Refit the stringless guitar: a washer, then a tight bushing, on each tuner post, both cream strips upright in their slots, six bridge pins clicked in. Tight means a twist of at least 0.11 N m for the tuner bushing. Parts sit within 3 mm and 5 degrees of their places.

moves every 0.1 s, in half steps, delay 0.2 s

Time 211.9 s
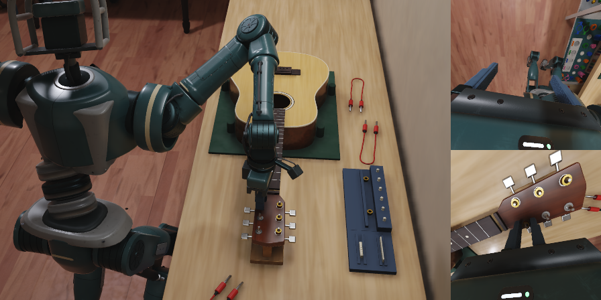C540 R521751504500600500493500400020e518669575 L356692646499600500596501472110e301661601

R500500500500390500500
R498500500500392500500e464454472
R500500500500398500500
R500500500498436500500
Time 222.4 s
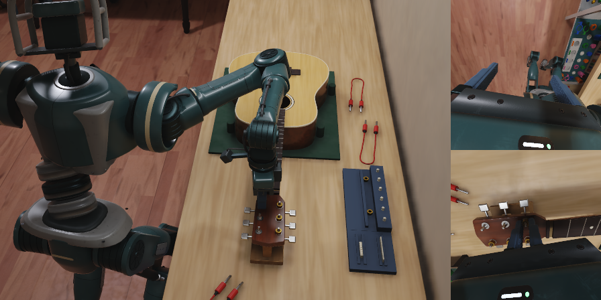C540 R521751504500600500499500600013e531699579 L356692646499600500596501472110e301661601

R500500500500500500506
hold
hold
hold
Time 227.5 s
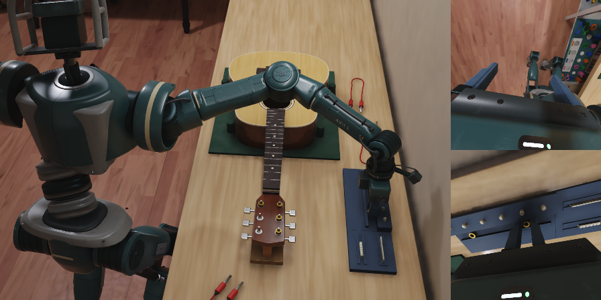C540 R594771515500600500489500401019e536699561 L356692646499600500596501472110e301661601

R500504500
hold
hold
hold
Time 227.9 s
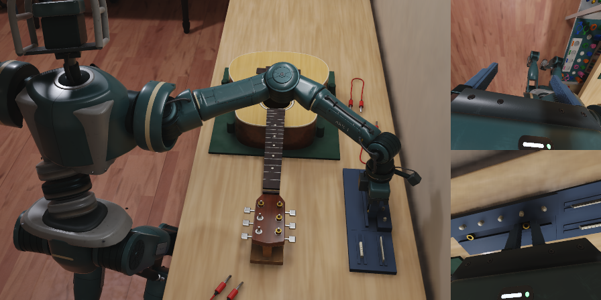C540 R594772515500600500489500401019e536699561 L356692646499600500596501472110e301661601

R500500500500500500481
hold
hold
hold
hold
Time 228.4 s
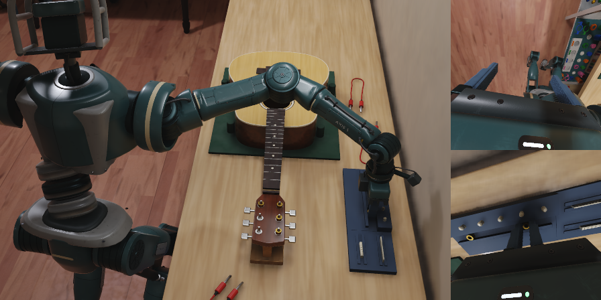C540 R594772515500600500489500401013e536699561 L356692646499600500596501472110e301661601

hold
R498484500
R496464501
R485448497
R468442490500498500500e486462515
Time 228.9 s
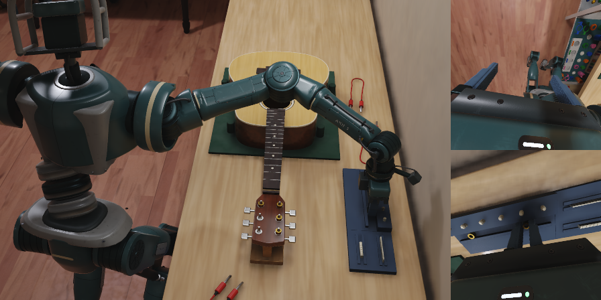C540 R593768515500600500489500401013e536698562 L356692646499600500596501472110e301661601

R448440483500486500500
R431442480500474502500
R421448478500464502500
R414454475498456502500
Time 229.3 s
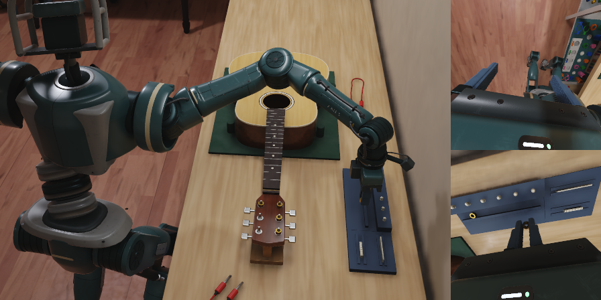C540 R583755512500600500499500400013e532689567 L356692646499600500596501472110e301661601

R412460474498452502500
R410464474500452502500e471452509
R407470472500454502500e470452504
R407472472500454500500
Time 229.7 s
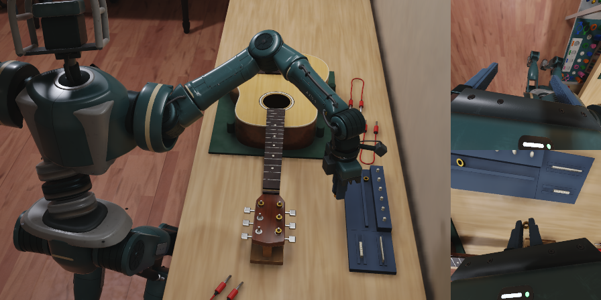C540 R564746507500600500533500406013e526679571 L356692646499600500596501472110e301661601

R407476472498452500500
R405480473498452502500
R405486471498454502500
R407492470500454502500
